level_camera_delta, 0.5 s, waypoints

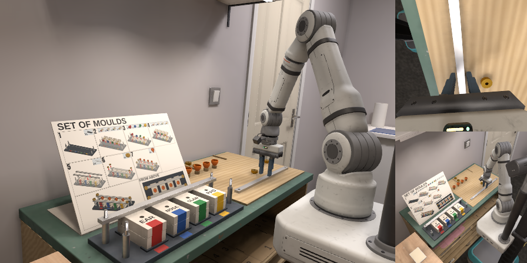R 300 367 1150, 0 100 0, -77 0 64, 26. Base. Camera 1286, 1 18 98, 100 -6 0

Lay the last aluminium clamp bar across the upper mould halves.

R500517499500500500500 B500500500
